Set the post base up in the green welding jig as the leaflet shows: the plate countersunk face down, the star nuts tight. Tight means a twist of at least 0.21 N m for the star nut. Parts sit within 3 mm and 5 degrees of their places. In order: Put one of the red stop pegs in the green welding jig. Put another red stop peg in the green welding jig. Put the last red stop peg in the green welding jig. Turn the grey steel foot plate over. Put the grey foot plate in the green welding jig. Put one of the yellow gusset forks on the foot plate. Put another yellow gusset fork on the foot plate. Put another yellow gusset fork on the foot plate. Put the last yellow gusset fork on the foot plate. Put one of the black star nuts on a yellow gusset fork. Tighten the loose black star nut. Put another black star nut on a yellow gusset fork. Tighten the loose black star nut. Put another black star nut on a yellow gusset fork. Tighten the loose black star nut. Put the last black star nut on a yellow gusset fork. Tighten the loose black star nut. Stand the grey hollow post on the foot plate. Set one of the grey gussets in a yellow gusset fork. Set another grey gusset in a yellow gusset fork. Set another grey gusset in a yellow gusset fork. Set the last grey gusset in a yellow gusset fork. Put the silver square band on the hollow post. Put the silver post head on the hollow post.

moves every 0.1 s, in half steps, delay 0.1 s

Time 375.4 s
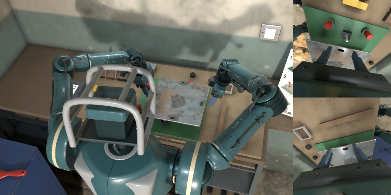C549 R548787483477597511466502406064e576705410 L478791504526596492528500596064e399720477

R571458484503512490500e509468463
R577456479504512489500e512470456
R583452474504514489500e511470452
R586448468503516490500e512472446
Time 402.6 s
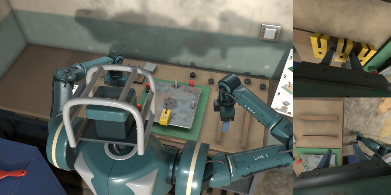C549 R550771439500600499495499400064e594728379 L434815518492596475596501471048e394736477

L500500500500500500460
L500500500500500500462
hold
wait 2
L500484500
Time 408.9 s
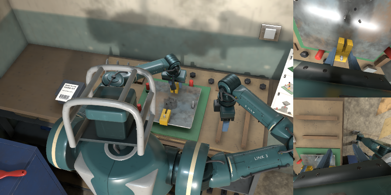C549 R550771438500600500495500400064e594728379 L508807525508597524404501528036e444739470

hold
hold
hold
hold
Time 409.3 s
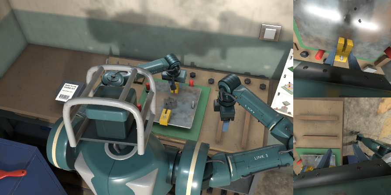C549 R550771439500600499495499400064e594728379 L508807526508597524404501528036e443739470

hold
L500502500500500500514
L500502500500500500512
hold
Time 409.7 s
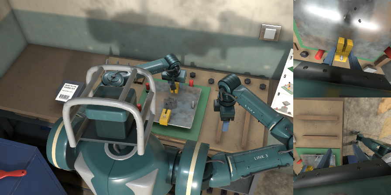C549 R550771439500600500495500400064e594728379 L508807526508597524404500528046e443739470

hold
L500494500
L500474500
L494452499500496500500
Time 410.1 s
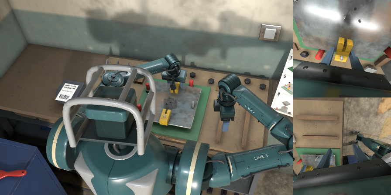C549 R550771439500600499495499400064e594728379 L508806525508597524404501528048e443739470

L477434500498480497500
L458432501495462494500
L440454500493444490500
L429484499489430488500
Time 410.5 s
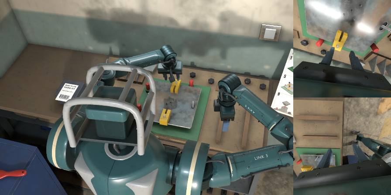C549 R550771439500600500495500400064e594728379 L503794526506597524401503514048e436730473

L424504500489424488500
L426510498490424487500
L428512497490424487500
L428512497490424487500
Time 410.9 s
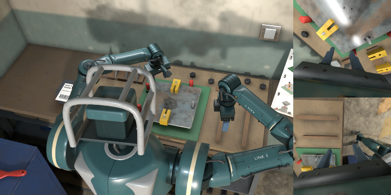C549 R550771439500600499495499400064e594728379 L486793525503598519412512454048e422728477

L428514497490424487500
L425514497492424489500
L423514498490424490500
L422514499491424492500e442496496
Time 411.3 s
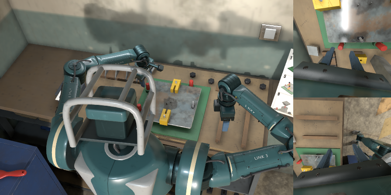C549 R550771439500600500495500400064e594728379 L470796524502599514451514414048e407728478

L420514498492424493500
L423514498492424493500
L423512498494424495500
L424512500495424496500
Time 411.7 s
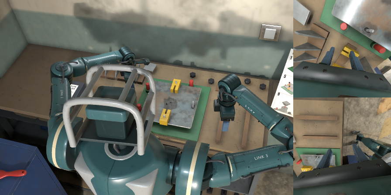C549 R550771439500600500495500400064e594728379 L453799524501600509506509401048e394728477

L426512498495424496500
L426514498493422498500
L428514497493424498500
L428512497493424498500e462498486
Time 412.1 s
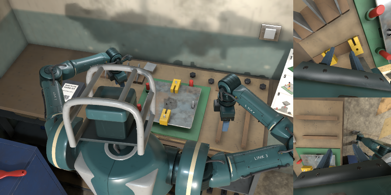C549 R550771439500600500495500400064e594728379 L437802524499600505560505420048e383729474

L428512497493426498500
L434510500496432498500
L447510500496446498500
L464506499497464500500
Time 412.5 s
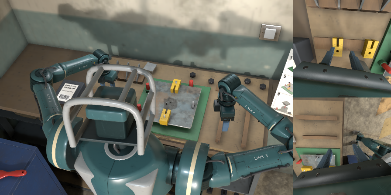C549 R550771439500600499495499400064e594728379 L422804523499600500592501461048e375729471

L482502499
L494500499500496500500
L500500500
hold
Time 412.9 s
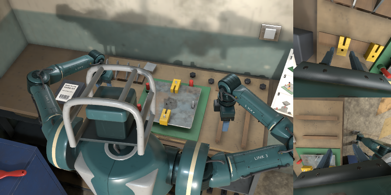C549 R550771439500600500495500400064e594728379 L419805523500600499596500472048e372729469

L503504500
L503516500
L502530499
L500540497
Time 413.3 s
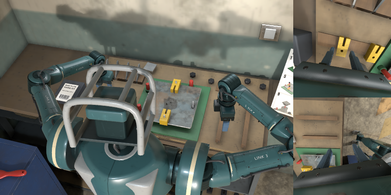C549 R550771439500600500495500400064e594728379 L419807523499600499596500471048e372730469

L502540499499500498500
L502534499
L500522500
L499512498
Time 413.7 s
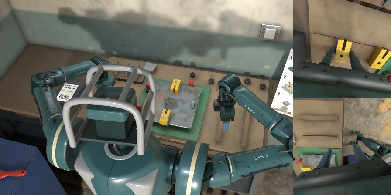C549 R550771439500600499495499400064e594728379 L419814523500600498596500472048e373734470

hold
L500500500
hold
L500500500500500500460
L500500500500500500460
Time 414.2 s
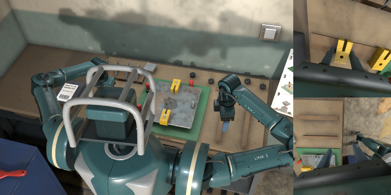C549 R550771439500600500495499400064e594728379 L419816523500600499596500471048e374734470

L500500500500500500460
L500500500500500500490
L503494500500500500490
L504480499500504500490
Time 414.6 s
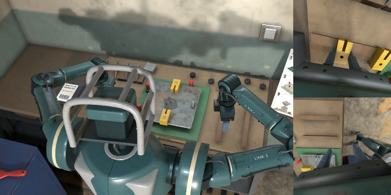C549 R550771439500600499495499400064e594728379 L419816523500600499596500471036e374734470

L518462497500514500500
L543450490500532500500
L565446483500550500500
L580452480500564500500e538474517
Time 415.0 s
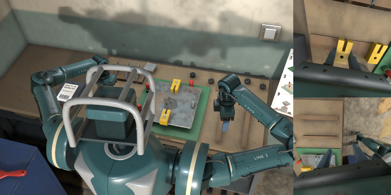C549 R550771439500600499495499400064e594728379 L422811522500600498593500464036e374732471

L584460479500568500500
L586464478500570500500
L586464478502570499500
L587464476502570499500
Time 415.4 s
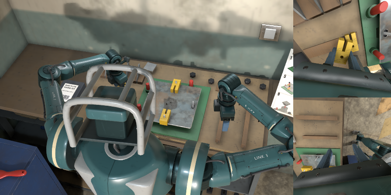C549 R550771439500600499495499400064e594728379 L441801517499600499562499421036e383728474

L587464476500568500500
L587466476500568500500
L586468478500568500500
L579476478500566500500
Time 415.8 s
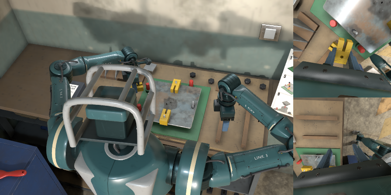C549 R550771439500600499495499400064e594728379 L457795513499600499520499402036e396726477

L570488480500558500500
L545510486500536500500
L521520494500516500500
L506514498499506498500
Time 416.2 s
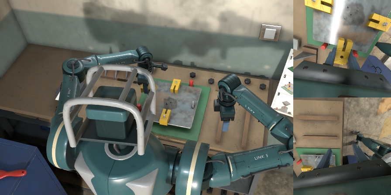C549 R550771439500600499495499400064e594728379 L474792508498600500474499403036e407726478

hold
L500496500
hold
L500500500
L500504500
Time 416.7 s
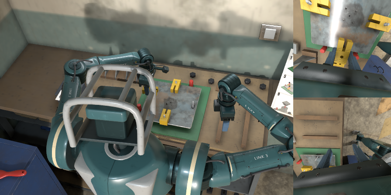C549 R550771439500600499495499400064e594728379 L475794508499600499471499404036e408727478

L500506500
L500508500
L500508500
L499508498501500502500
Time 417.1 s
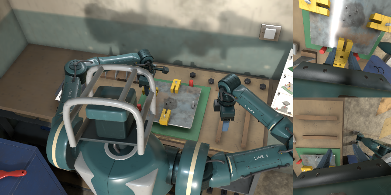C549 R550771439500600499495499400064e594728379 L475796508499600499471499404036e408728478

L499508498
L500510500
L500508500
L500508500
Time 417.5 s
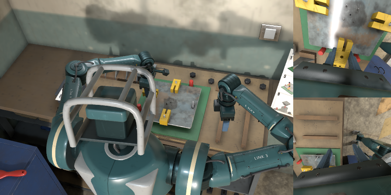C549 R550771439500600499495499400064e594728379 L475799508498600500471499404036e409729479

L499508498
L500508500
L500508500
L500510500
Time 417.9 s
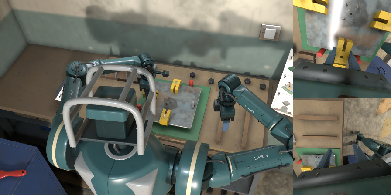C549 R550771439500600499495499400064e594728379 L475801508498600500471499404036e409730479

L499508498
L499508498
L500508500
L500508500
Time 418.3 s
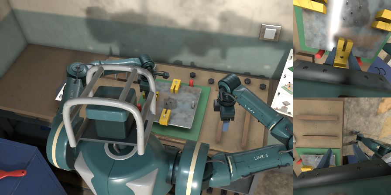C549 R550771439500600499495499400064e594728379 L475804508498600500471499404036e409732479

L500508500
L502508499
L502508499
L500508500
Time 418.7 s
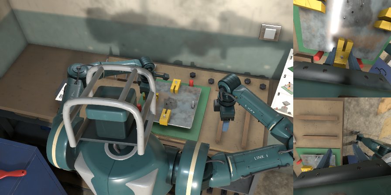C549 R550771439500600499495499400064e594728379 L475806508498600500471499404036e409733479

L500508500
L500508500e506498501
L499512498500500500500
L499514498
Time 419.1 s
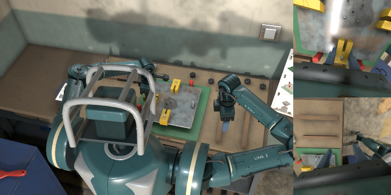C549 R550771439500600500495500400064e594728379 L475808508499600499471499404036e410734479

L500498500500500500500
hold
hold
hold
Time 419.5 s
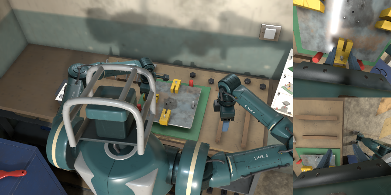C549 R550771439500600499495499400064e594728379 L475808508499600499471499404036e410733479

hold
hold
L500500500500500500515
L499500498500500500512
hold
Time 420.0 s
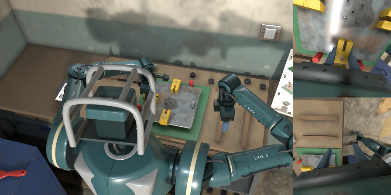C549 R550771439500600499495499400064e594728379 L475808508499600499471499404036e410733479

hold
hold
L500484500
L498466501501498502500
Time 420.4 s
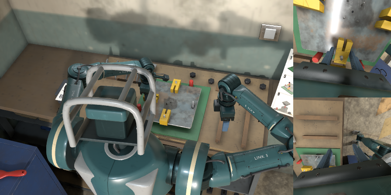C549 R550771439500600500495500400064e594728379 L475808508499600500471499404048e409733479

L488452504498478504500
L472452506494456505500
L463466508492440506500
L459486509492432506500
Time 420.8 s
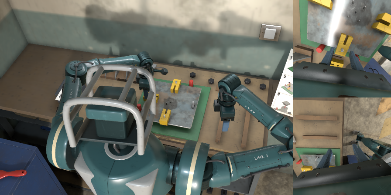C549 R550771439500600500495500400064e594728379 L472799509497600498487497401048e407729479

L456498508492430509500
L456502508492430509500
L456504508493430510500
L456504508492428513500
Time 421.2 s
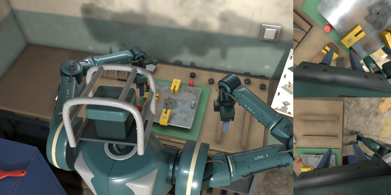C549 R550771439500600499495499400064e594728379 L464797510494599490532493405048e403728478

L456504508494430515500
L459504509494430515500e488494497
L459508509494432515500
L462514509494438515500
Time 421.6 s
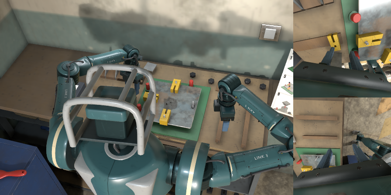C549 R550771439500600500495499400064e594728379 L454798512492598481580495440048e400728478

L472528503496456511500
L486534501499478506500
L494524502500492503500
L498510501
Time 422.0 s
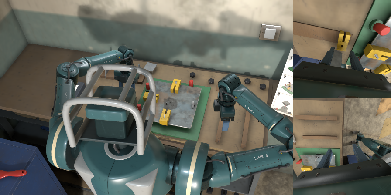C549 R550771439500600499495499400064e594728379 L448802513492596475595500469048e399731478

hold
hold
L500512500
L501526502
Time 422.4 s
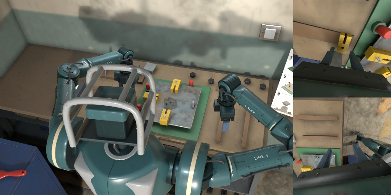C549 R550771439500600500495500400064e594728379 L447804514492596474596501471048e399731478

L503536500
L502538499
L499534498
L498526501
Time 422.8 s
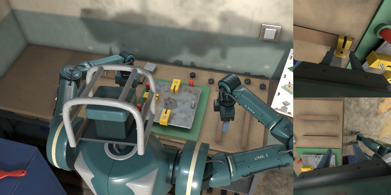C549 R550771439500600499495499400064e594728379 L448811514492596474596501471048e401735478

L500514500
hold
L500500500
hold
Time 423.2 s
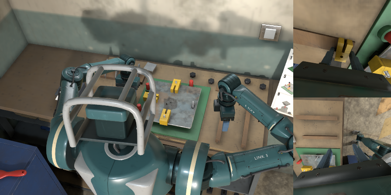C549 R550771439500600499495499400064e594728379 L448815514492596475596501471048e402737478

L500500500500500500460
L500500500500500500460
L500500500500500500460
L500500500500500500463
hold
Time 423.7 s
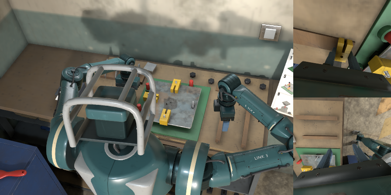C549 R550771439500600499495499400064e594728379 L448815514492596475596501471036e402737478

hold
L500496500
L500480500
L500456500
L504426502502498499500
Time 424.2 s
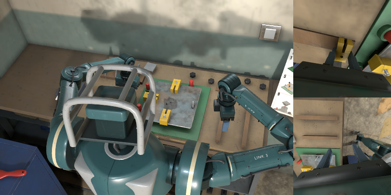C549 R550771439500600499495499400064e594728379 L448813513491596474596501471036e401736478

L512406499502494499500
L534404492502482499500
L561418484503466500500
L585446476504452502500
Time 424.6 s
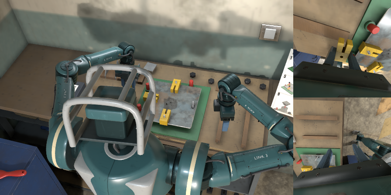C549 R550771439500600499495499400064e594728379 L451796513494597475597500477036e399728478

L599474472506444501500e547480502
L605488470504440499500e551488501
L605492470504438499500e552490499
L605494470504436499500e556494498
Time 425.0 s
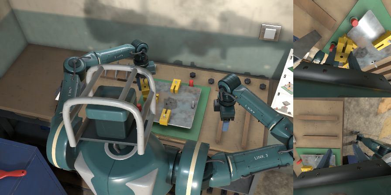C549 R550771439500600499495499400064e594728379 L474789507503598478598501522036e408723478

L607494472503438498500e562494496
L605494470500438497500e564492492
L605494470498438497500
L605494470498436497500
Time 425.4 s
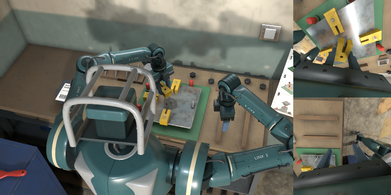C549 R550771439500600499495499400064e594728379 L494789501512598483581501559036e421722477

L605496470496438495500
L601502471498440494500
L591510474496446495500
L561522484498462497500
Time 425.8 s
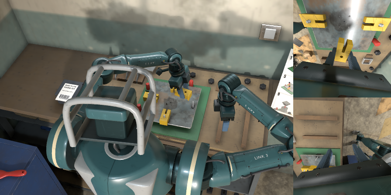C549 R550771439500600499495499400064e594728379 L519789494522597490542500591036e436722473

L530530493499480498500
L507520500
hold
hold
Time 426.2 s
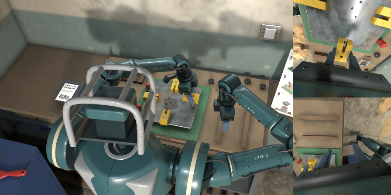C549 R550771439500600499495499400064e594728379 L525794492524597492529501596036e444726470

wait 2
L500498500
L500502500
L499506498502500499500
L498508501
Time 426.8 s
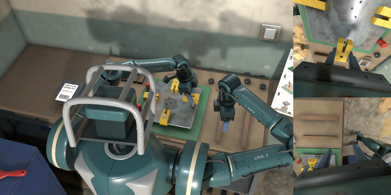C549 R550771439500600499495499400064e594728379 L525795492524597492529501596036e444726470

L498508501
L500510500
L500510500
L500508500
